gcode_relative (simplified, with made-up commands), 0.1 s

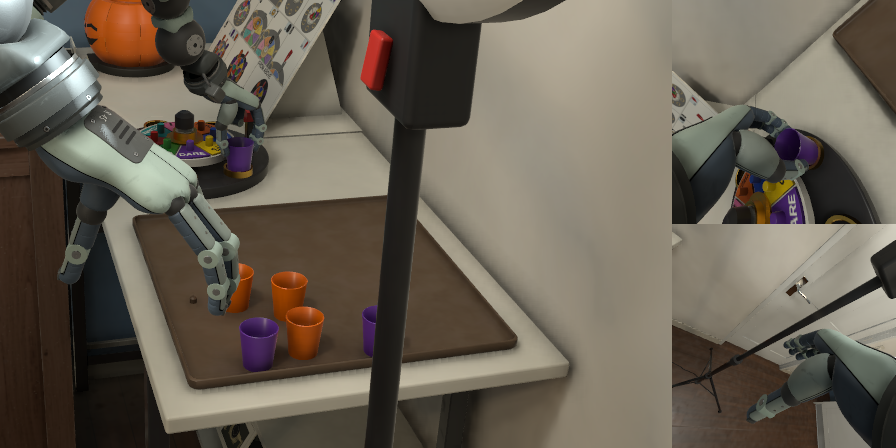R 425 -365 357, 0 0 -100, 100 0 0, 81, tips 13 -10 103, 18 89 104, 3 90 105, -11 90 102. L 328 572 62, 1 -1 -100, -69 -72 0, 36, tips 13 -15 104, 20 -63 106, 5 -64 105, -8 -35 48. Base. Camera 583 -974 707, -6 90 -44, 99 9 6

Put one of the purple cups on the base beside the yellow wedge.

T1 G91 G1 X0.0 Y-0.4 Z-0.1
T2 G91 G1 X-0.1 Y0.6 Z-0.2 A0.0 B0.0 C0.0 S21.2
